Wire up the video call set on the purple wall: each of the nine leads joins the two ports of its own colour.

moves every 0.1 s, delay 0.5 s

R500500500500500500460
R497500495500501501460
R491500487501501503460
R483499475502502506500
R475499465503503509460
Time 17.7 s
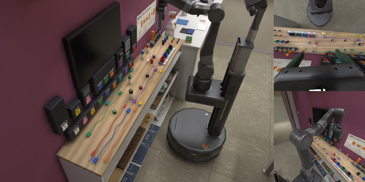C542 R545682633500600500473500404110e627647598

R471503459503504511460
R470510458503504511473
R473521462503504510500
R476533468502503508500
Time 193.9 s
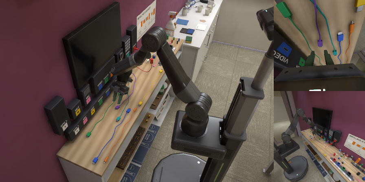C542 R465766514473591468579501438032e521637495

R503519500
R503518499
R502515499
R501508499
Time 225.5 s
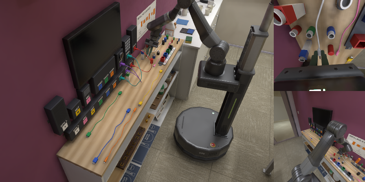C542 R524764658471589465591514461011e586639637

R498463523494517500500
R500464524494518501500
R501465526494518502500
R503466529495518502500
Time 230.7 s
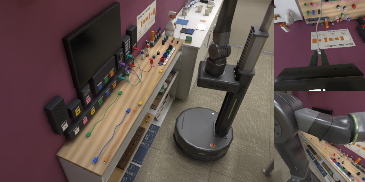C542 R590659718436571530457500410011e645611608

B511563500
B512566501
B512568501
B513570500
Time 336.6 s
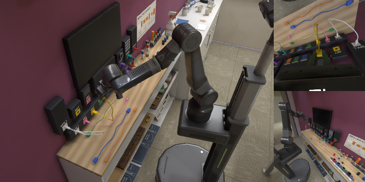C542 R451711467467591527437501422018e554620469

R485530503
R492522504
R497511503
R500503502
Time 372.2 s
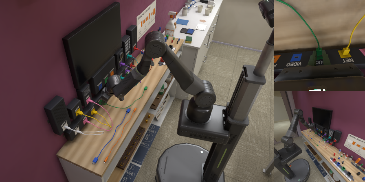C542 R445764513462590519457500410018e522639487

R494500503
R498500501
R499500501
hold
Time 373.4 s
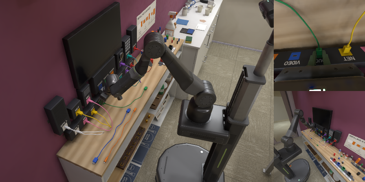C542 R442764514462591518457500410018e521640487

R503497499
R506489498
R510480496
R519474494500504500500
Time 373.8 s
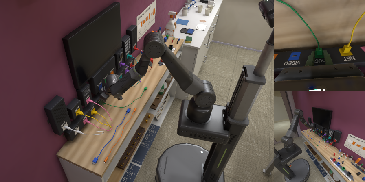C542 R442765514461591518457500410028e521641487

R527476493500509500503
R530489494500514500500
R527503496500518500500
R522508498500519500500
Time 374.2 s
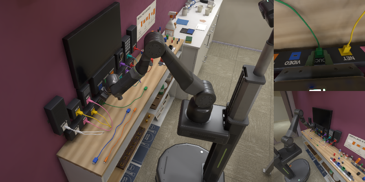C542 R443763514461591518457500410028e522639487

R517506499500519500500
R513502500500519500500
R512501500500520500500
R511500500500520500500
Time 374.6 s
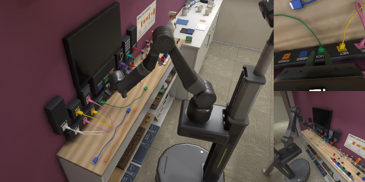C542 R453754511464590522447499415029e531631485

R510500500500519500500
R510500499500519500500
R511500499500519500500
R511500500500519500500
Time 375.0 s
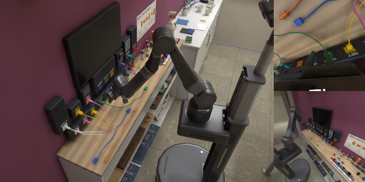C542 R460757510472590532425500434031e531632482

R511500500500519500500
R510500499500519500500
R510500499500519500500
R511500499500519500500
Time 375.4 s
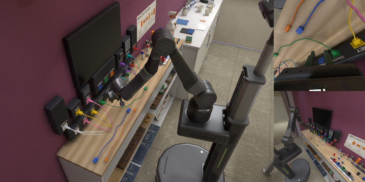C542 R464757510482590539409500458031e530632480

R511500499500519500500
R511500499500519500500
R512501498500519500500
R520508496500519500500
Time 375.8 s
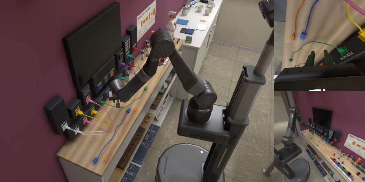C542 R468758510493590542401500486031e529633478

R528515495500517500500
R528517495500513500500
R523514496499509500500
R513508498
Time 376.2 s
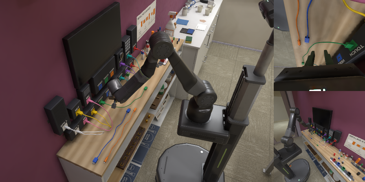C542 R473758509506590542401499514031e528635477

R505502500500501500500
hold
hold
R501508501
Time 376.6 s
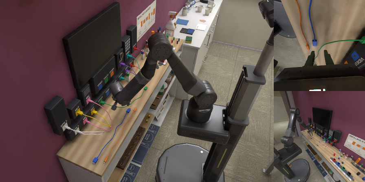C542 R482763507516590540408499538031e526636476

R501517501
R501521501
R501519500499500500500
R501518500
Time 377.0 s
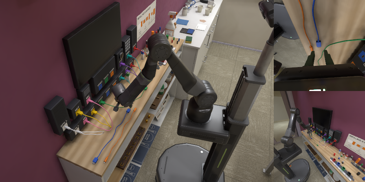C542 R486766507517590539409499542031e526636476

R501515500
R501509500
hold
hold
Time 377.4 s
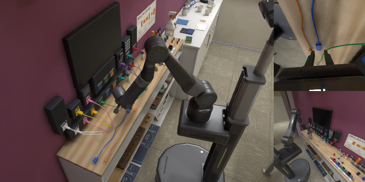C542 R485772507517590539409500542031e522640476

R501499501500500500468
hold
hold
R501499500
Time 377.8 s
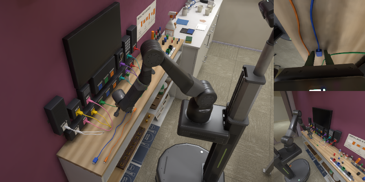C542 R486778507518591538409500542031e518644475

hold
hold
R501499500
R501497500
R501494500
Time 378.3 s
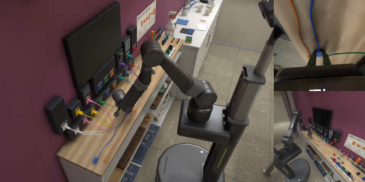C542 R486778507518591538409500542019e518644475

R500488499
R500483499
R499478498501499500500
R498474497501497500500
R496469495501495500500
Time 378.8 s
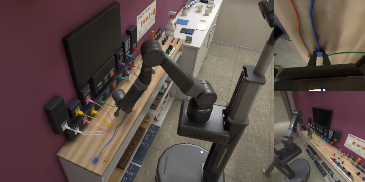C542 R486777507518591538409500542018e518644475

R494465494502493499500
R492461492503491499500
R491459491503490499500
R490458490503488499500
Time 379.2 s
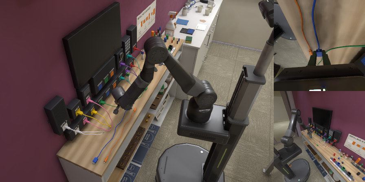C542 R485770506517590539409500541018e522640475

R487459488504486499500
R486460486505484499500
R484461484505482500500
R483463482505482500500
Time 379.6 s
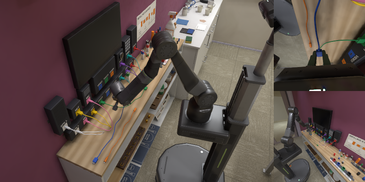C542 R482754503513589544405500530018e531632474

R482464480505482500500
R481465477505482501500
R480465474505482501500
R479466471505482501500
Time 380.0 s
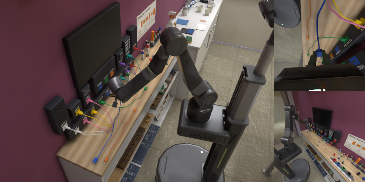C542 R476737497504586551400500508018e541626471

R477467468504482502500
R477468465504482502500
R477469463504482502500
R476469462504482503500
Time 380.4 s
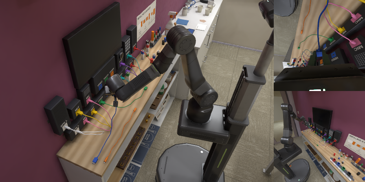C542 R467721488489582556402500481018e548623468

R475468461503482503500
R477467461503482502500
R478465462503483502500
R479463464502484503500
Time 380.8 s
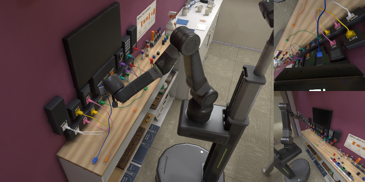C542 R457707473472578556411500455018e552622465

R481462465501485503500
R484460468501487502500
R487459470501488501500
R492461475500489501500
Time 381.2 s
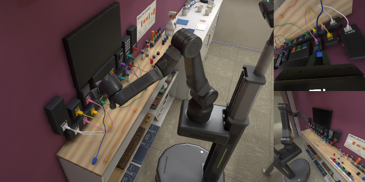C542 R446694456455574551425501433018e552622460

R497463481500490501500
R502466486500492501500
R504470489500494501500
R506476493500495501500
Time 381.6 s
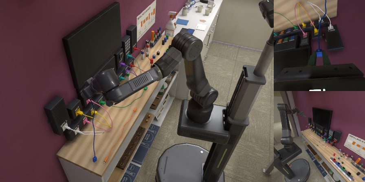C542 R438677441444571542441500419018e552623457

R507481496500496500500
R509486499500497500500
R510490501
R509494503
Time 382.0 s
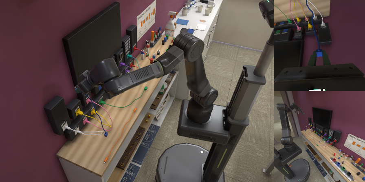C542 R436662432438571534452500412018e554623455

R507498503
R504499503
hold
hold
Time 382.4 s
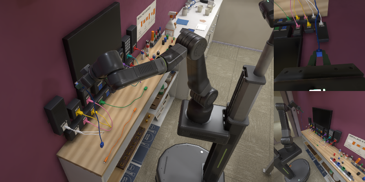C542 R439655431436570530457500410018e556622456

hold
hold
R502499501
R502499502
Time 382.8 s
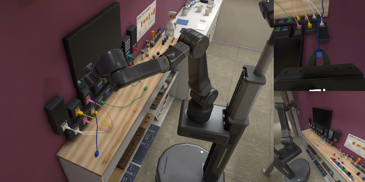C542 R441654431436570530457500410018e559621457

hold
hold
hold
hold
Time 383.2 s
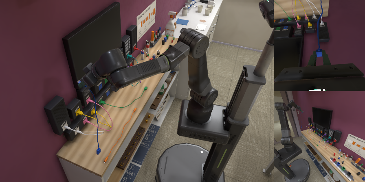C542 R441654431436570530457500410018e559621457

B499497500
B497487500
B495471500
R503498505499499500500 B492457500
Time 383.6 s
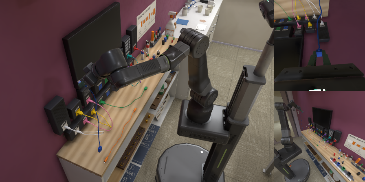C542 R441654432436570530457500410018e559620458

B490450500
B490451499
B492458499
B495471500
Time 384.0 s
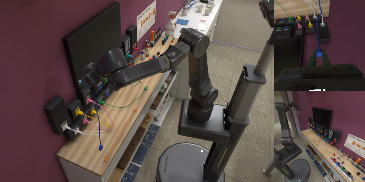C542 R442655432436570531457500410018e560620459

hold
hold
hold
hold
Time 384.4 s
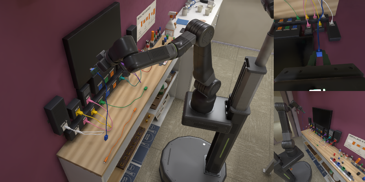C542 R452654455436571529458499409018e569620478

hold
hold
hold
hold
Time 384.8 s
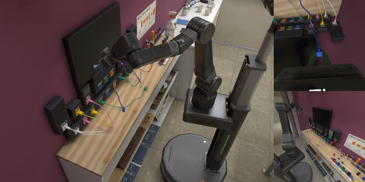C542 R454654458436571530458500409018e572620485

hold
hold
hold
hold
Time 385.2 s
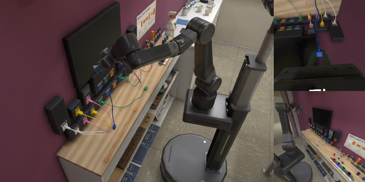C542 R454654458436571530458500409018e572620484

hold
hold
hold
hold
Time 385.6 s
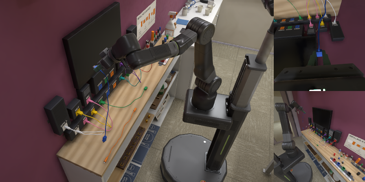C542 R454654458436571530458500409018e572620484

hold
hold
hold
hold
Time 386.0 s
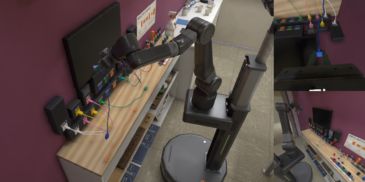C542 R454654458436571530458500409018e572620485

hold
hold
hold
hold
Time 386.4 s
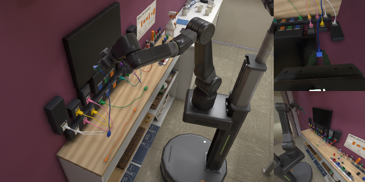C542 R454654458436571530458500409018e572620485

R502499504
R504499506500499500500
R506499511499497499500
R508499516499496499500
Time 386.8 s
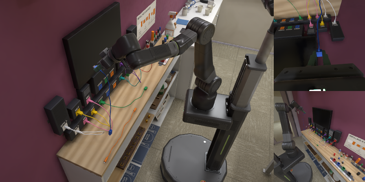C542 R454654458436571530458500409018e572620485

R511499522499496499500
R514499526499495498500
R516499531499493497500
R518499536500492497500
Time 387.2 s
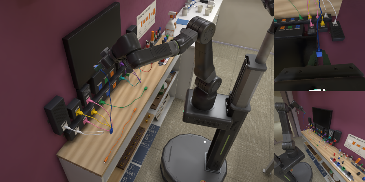C542 R454655460436571529459500409018e572620485

R520499542500491497500
R522500546499490497500
R524500548499489496500
R525500549499489496500
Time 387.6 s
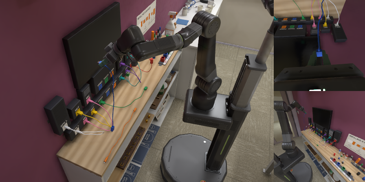C542 R459655469436573523466499406018e579616492

R524500549500489496500
R524500549500489496500
R524499549500489496500
R525500550501489496500
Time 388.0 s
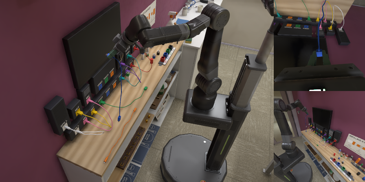C542 R467655487436576513480500402018e591612503

R524500550501489496500
R524500549501489496500
R524500549501489496500
R524500549501489496500
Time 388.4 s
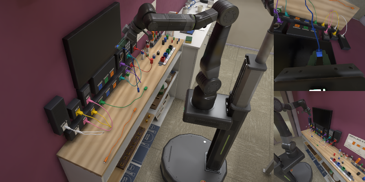C542 R478655508439579501497499400018e604610511

R524500549502489496500
R524501550502489496500
R524501550502489495500
R524501549502488496500
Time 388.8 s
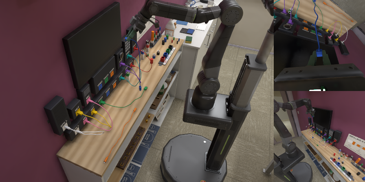C542 R488655530444582492513499401018e610610512

R524501548502489496500
R523500547502490496500
R521500543502490497500
R519500539502491497500
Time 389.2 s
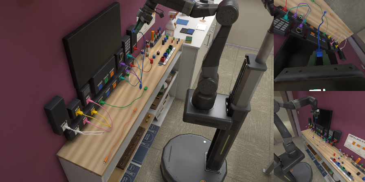C542 R498655551450585484530500404018e608610512

R516500533501493497500
R513500527501494498500
R511500521501495499500
R509500516501496499500
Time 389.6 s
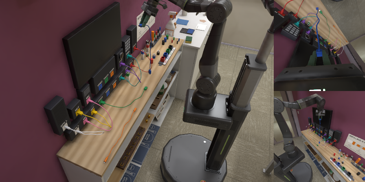C542 R508655572458588479545500411018e600611517

R507500510501497499500
R504500506
R502500502
hold
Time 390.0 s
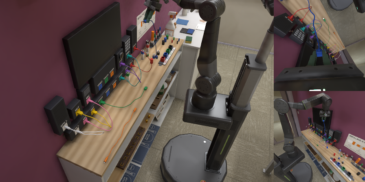C542 R515656586463590476554500416018e594612525

hold
hold
hold
R500499498
